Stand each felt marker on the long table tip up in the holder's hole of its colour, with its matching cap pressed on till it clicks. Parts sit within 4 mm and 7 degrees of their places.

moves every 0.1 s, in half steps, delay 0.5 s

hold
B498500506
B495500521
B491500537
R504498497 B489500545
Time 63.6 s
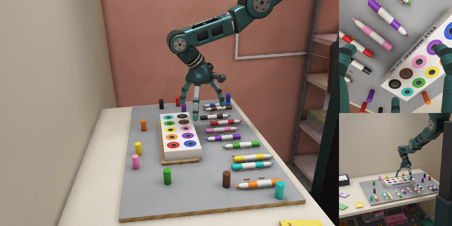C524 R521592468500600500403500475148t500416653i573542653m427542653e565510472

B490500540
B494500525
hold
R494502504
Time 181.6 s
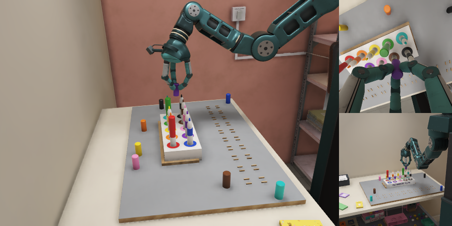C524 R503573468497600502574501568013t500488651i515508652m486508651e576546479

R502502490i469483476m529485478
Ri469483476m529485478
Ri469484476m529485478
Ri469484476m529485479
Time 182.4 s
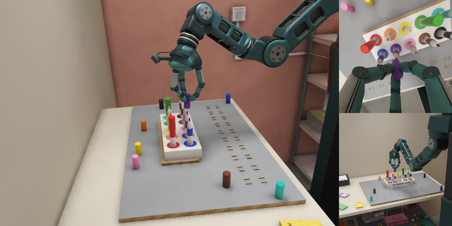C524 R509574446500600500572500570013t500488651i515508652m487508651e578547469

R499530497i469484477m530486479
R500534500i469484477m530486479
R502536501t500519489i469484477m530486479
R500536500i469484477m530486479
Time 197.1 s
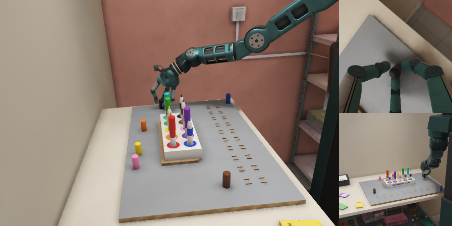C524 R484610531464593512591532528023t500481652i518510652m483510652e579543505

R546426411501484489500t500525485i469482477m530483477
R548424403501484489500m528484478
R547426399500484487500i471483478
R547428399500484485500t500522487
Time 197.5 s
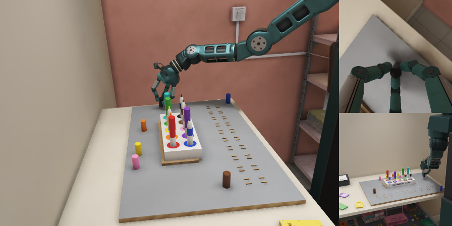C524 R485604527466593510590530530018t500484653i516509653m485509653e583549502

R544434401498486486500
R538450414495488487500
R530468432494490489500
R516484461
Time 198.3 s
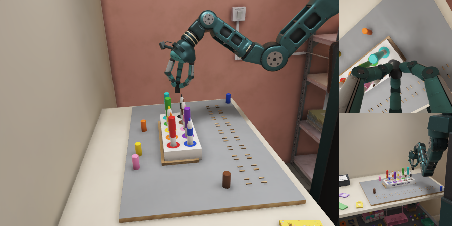C524 R504576488480598503586516549013t500486651i514508652m487508651e587556487

R498512499502500492500
R498522499501500494500
R499530497
R501536498
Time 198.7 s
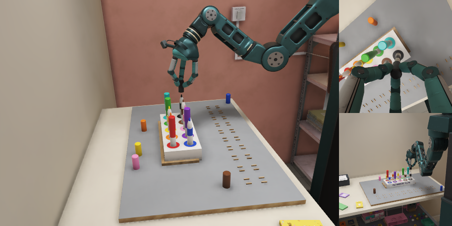C524 R506575485482598502585515550013t500486651i514508652m487508651e587556486

R500538500
R500536500
R501534498
R501530498
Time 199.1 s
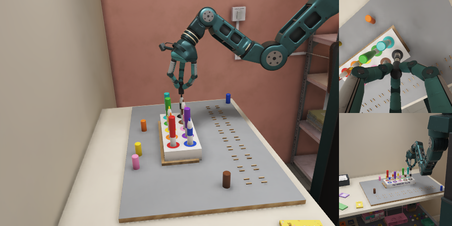C524 R505578485486599502586511550013t500486651i514508652m487508651e587555486

R503536499
R502536501
R502532501
R502518501
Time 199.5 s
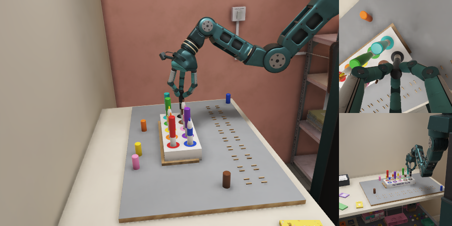C524 R505586485486599502586512550013t500486651i514508652m487508651e589557486

R503502499
R500490500
R500482500
R500482500
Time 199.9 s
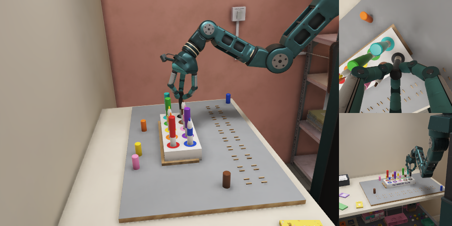C524 R505586484483599502586513550013t500486651i514508651m487507650e590557486

hold
hold
R500500500
Rt500517491i478487486m522487486
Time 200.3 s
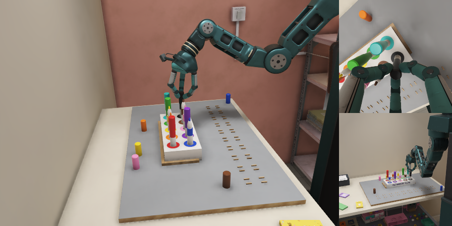C524 R505585484486599502586511550013t500486651i514508651m487508650e589557486

R500504500t500506497i492495496m508495496
R502508501t500499500i501500500m499500500
R503510499t500499500
R500508500t500498499i501501499m499501499
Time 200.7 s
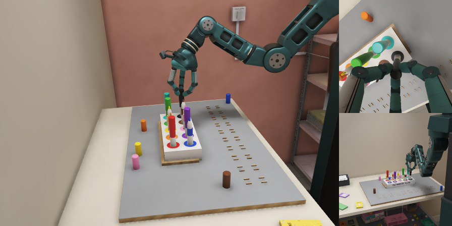C524 R505583484486599502586511550013t500486651i514508651m487508650e588557486

R498502499t500498499i501501499m499501499
R500496500t500494500i504502500m496502500
R500486500t500493501i505503501m494503501
R502476505i504502501m496503501
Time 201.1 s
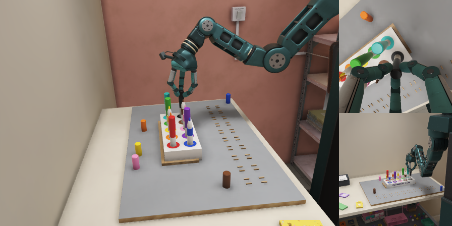C524 R506585485486599502586511550017t500485652i516509652m485508651e589557486

R509470524499502502500
R522470548496504503500m499501501
R541482568
R558498580498502499500
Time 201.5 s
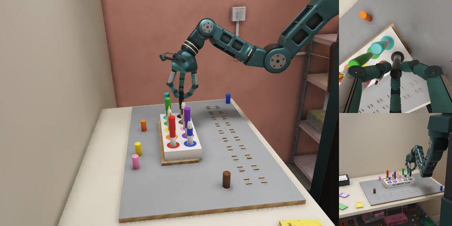C524 R506585484486599502586511550023t500480651i518510651m483510651e588557486

R573516585498500495500
R584530585499500493500
R586538584500500491500
R588542581501498489500
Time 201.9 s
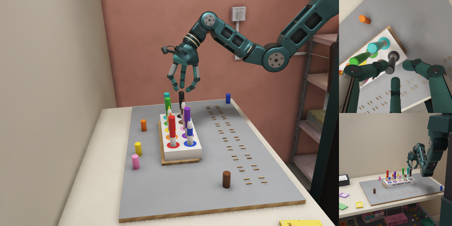C524 R509579492484599501587513548031t500476652i521512652m479512652e590558490

R587546578501498489500
R588548576501498489500
R588548572501500489500
R583548568500500491500
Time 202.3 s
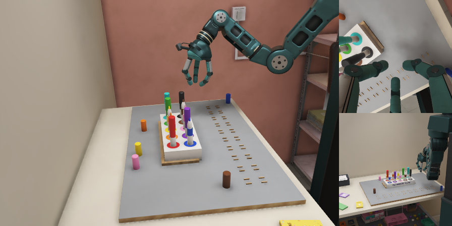C524 R526583510487599500587511548031t500476652i521512652m479512652e602563498

R569542555500498491500
R550532534
R525518516502500496500
hold
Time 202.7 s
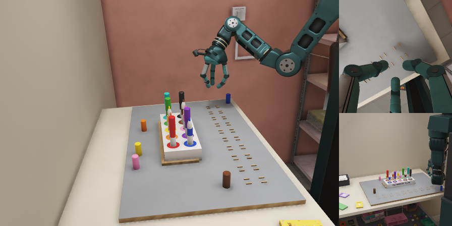C524 R546593527494600500587505549031t500476652i521512652m479512652e613567502

R500500500
hold
R500502500
R500512500
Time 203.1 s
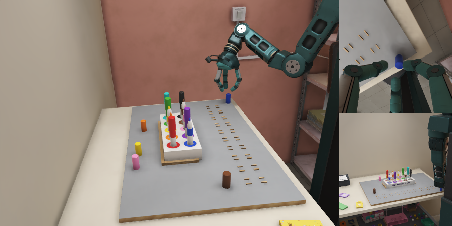C524 R559601537499600499587501550031t500476652i521512652m479512652e618569503

R500522500
R500526500
R500526500
R499522502
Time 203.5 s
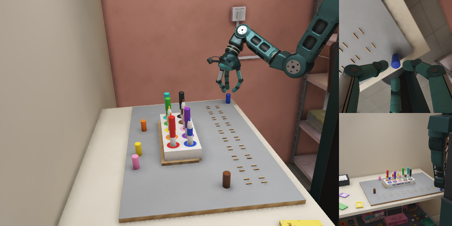C524 R560601538500600500587500549031t500476652i521512652m479512652e618568503

R500514500
R500508500
R500502500
hold
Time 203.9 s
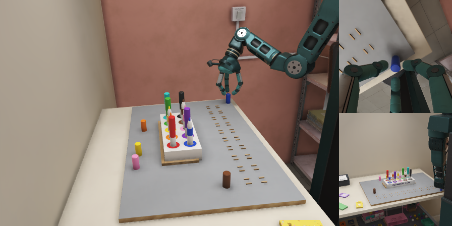C524 R560606538500600500587500549031t500476652i521512652m479512652e619569502

hold
R500502500t500502500i498499500m502499500
R500504500t500504500i497498500m504498500
R500504500m504498500
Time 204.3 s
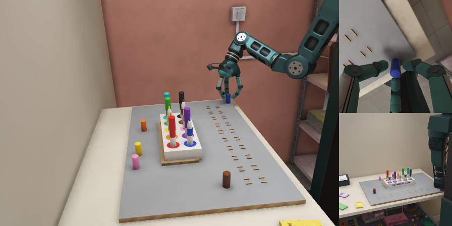C524 R560609538500600500587500549031t500476652i521512652m479512652e620569501

Rt500504500i496498500m504497500
R501492498t500504500i497498500m504497500
R498480495501498498500t500504500i496498500m504497500
R489470473500494496500t500504500i496498500m505497500
R475464444498490495500t500499500i500500501m501499499
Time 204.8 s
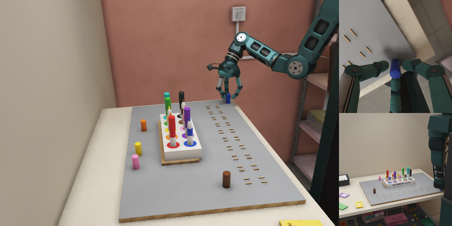C524 R560610538500600500587500549027t500479652i519511652m481511653e620569501

R458460414499484493500t500509496i489493494m512493493
R449460392501480489500t500518490i477487485m523487484
R445462382500480485500t500525485i470482476m530483477
R446466380501478483500t500523486i471483478m529484478
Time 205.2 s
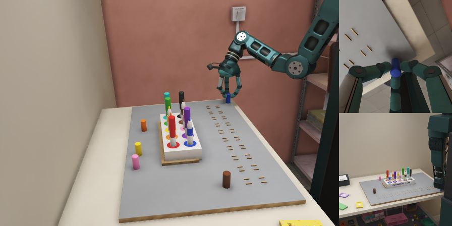C524 R559607537501600500586499550019t500483652i516509652m485509653e618569501

R446468380503476484500m528484479
R445466382505476485500i472484479
R443464381507476486500
R443464381509476491500
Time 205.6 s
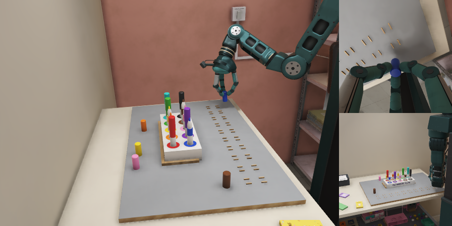C524 R550598517508600501579493561014t500485652i514508652m487507651e609567496

R446466380507476494500
R448466381503474499500
R449464383497474505500
R449464383492474512500
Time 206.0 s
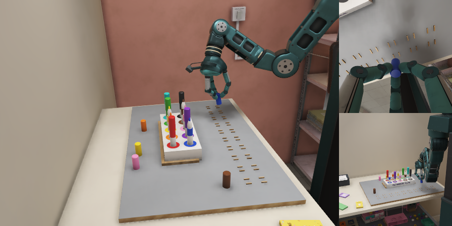C524 R538591491520598507565481573013t500485651i514508651m487507651e593560487

R448464385484474515500
R450466390478474518500
R454472410475476519500
R461480438478480518500
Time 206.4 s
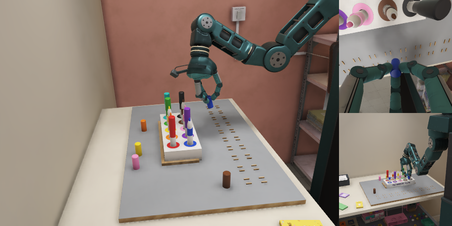C524 R526583464521596516549475584013t500485651i514508651m487507651e581550474

R477488469488488512500
R493498492496496505500
R500500500
R501500503497500501500
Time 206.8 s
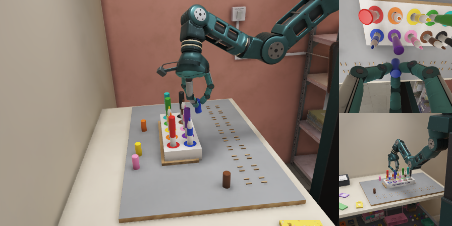C524 R514576439508599507533490594013t500485651i514508651m487507651e575542465

hold
R500500500500500500500
R500502500
R502508501502500501500
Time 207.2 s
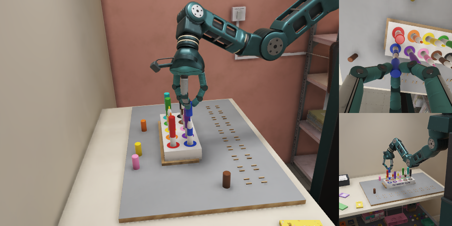C524 R510574433501600500527500596013t500485651i514508651m487507651e574540464

R504514502504500502500
R504522502
R502530501
R500536500
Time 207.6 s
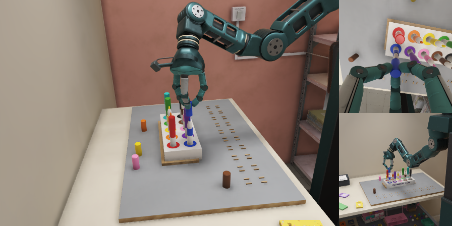C524 R510574433500600499526500596013t500485651i514508651m487507651e574541465

R498538499
R498536499
R500534500
R502532501
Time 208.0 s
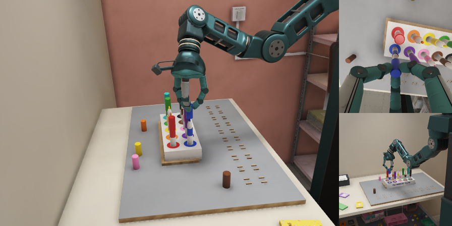C524 R510578434500600501526499596013t500485651i514508651m487507651e576543465

R504538502
R502540501
R502536501
R502522501
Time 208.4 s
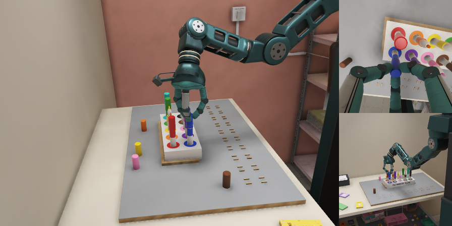C524 R510585433499600501526499596013t500485651i514508651m487507651e577544465

R502506501
R502494501
R502486501
R500484500
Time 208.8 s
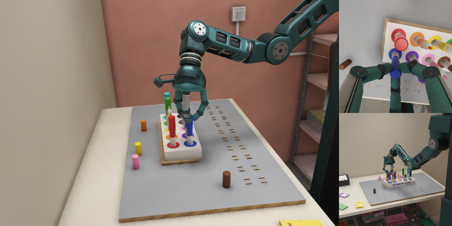C524 R510585433497600500526501596013t500485651i514508650m488507650e577544465

hold
hold
hold
R500506500t500517491i478487486m522487485
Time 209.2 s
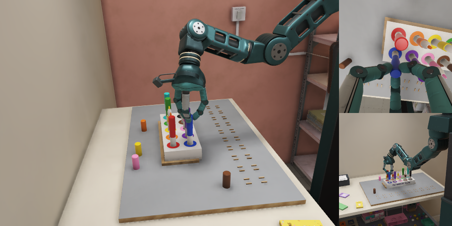C524 R510584433500600501526499596013t500485651i514508651m487507651e577544465

R500510500t500506497i492495496m508495496
R500510500t500499500i501500500m499500500
R502506501t500499500
Rt500499500i501501500m499501500
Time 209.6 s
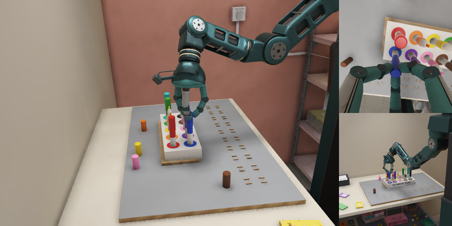C524 R510583433500600501526499596013t500485651i514508651m487507651e576544465

R500498500t500498499i501501499m499501499
R500488500t500496499i503502499m497502499
R500476496
R497472474500498504500t500498500i502501500m496502500
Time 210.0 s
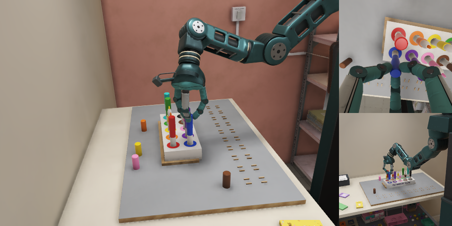C524 R510584433500600501527499596017t500483651i515509652m486508652e577544465

R498478448499496506500t500498501i502501501m497502501
R510498427496498505500t500498502i502501502m497502502
R526518417495502502500t500497501
R544544415496504498500t500498501i502501501
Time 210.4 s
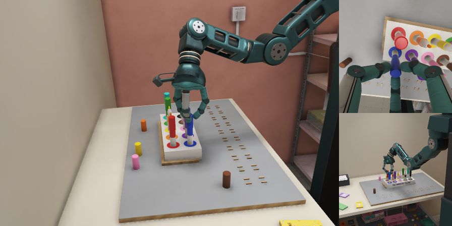C524 R510583433500600501526499596022t500480650i517510651m484509651e576544464

R559564415497504496500
R569574419500502496500
R568574426502500496500
R555558439504498497500
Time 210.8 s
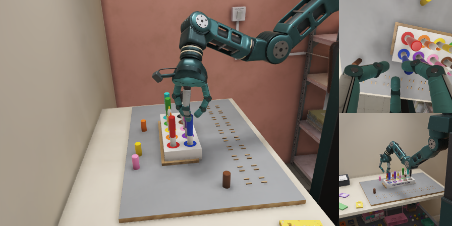C524 R511580421496600499525502597029t500477652i520511652m480511652e578543458

R541540455
R521520474
hold
R499500502500500500500
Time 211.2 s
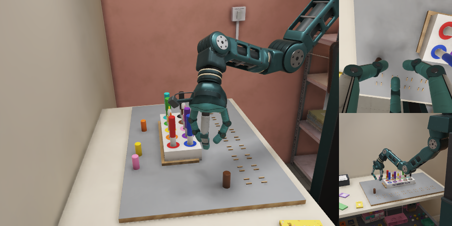C524 R524594403499600499527501596031t500476652i521512653m479512653e588550450

hold
R500502500
R500510500
R500520500
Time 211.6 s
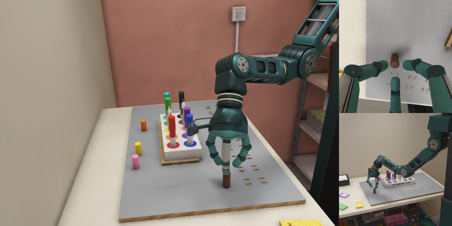C524 R532602394500600500527500596031t500476652i521512653m479512653e591551447

R500526500
R500526500
R500522500
R500514500
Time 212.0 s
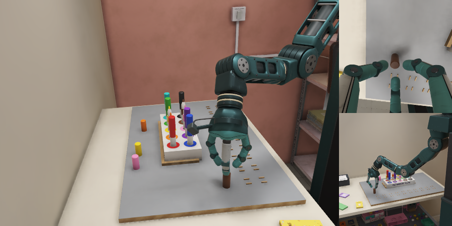C524 R531602394500600500527500596031t500476652i521512653m479512653e591551447

R500506500
hold
R500500500
hold
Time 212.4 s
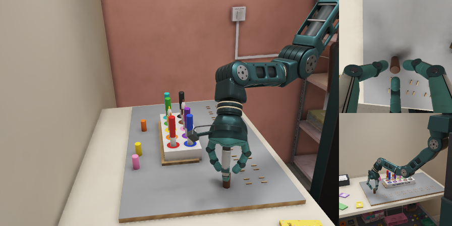C524 R531608394500600501527499596031t500476652i521512653m479512653e591551448

Rt500502500i497499500m503498500
R500502500t500505500i496497500m505497500
R500504500
R500504500t500505500i495497500m505497500
Rt500505500i495497500m505497500
R500492500t500505500i495497500m505497500
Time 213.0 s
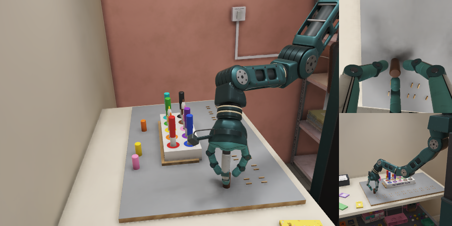C524 R531609394500600500527500596031t500476652i521512653m479512653e591551448

R498480504t500499500i495497500m501499500
R495462520501494498500t500508496i488493494m513493493
R490446540503490495500t500518490i477487484m524486483
R485434557504488491500t500524487i473484479m529483478
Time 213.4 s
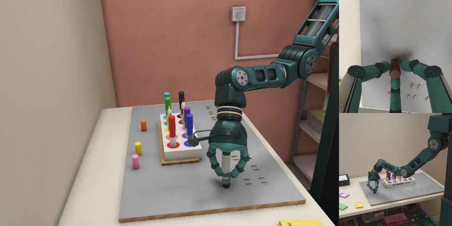C524 R531610394500600500526500596020t500481652i516509653m485509653e591551448

R480428572505488489500t500525486i471483477m530482476
R476424584506488492500
R476426595508490493500t500524486
R472434602508492493500
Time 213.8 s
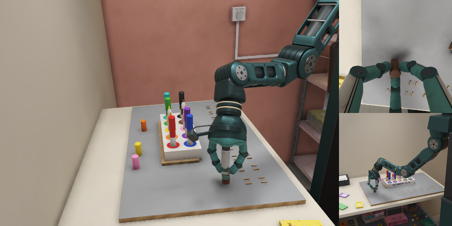C524 R531604397501600501524499597015t500483652i513508653m487508653e590551449

R469442609507496494500
R463454613504502497500
R461466616500506500500
R459478616499510502500t500521488i474485481m527484480
